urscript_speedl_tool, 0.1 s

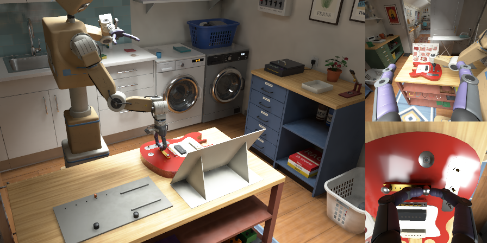R -92 917 1473, 0 100 0, -50 0 87, 11, tips 0 -14 129, 0 14 130. L -307 455 1877, 61 21 -76, -78 0 -62, 126, tips 0 75 146, 0 -74 147. Base. Camera 979, 1 46 89, 100 -3 0

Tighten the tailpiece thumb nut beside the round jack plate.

speedl(in_tool([0.000, 0.000, 0.000, 0.00, 0.00, 0.00]), a=5) # right
rq_move(255) # right
set_thumb([0.000, -0.044, 0.022]) # right
set_index([0.000, 0.060, 0.038]) # right
speedl(in_tool([0.000, 0.000, 0.000, 0.00, 0.00, 0.00]), a=5) # left
rq_move(0) # left
set_thumb([0.000, 0.000, 0.000]) # left
set_index([0.000, 0.000, 0.000]) # left
set_base([0.000, 0.000, 0.00])
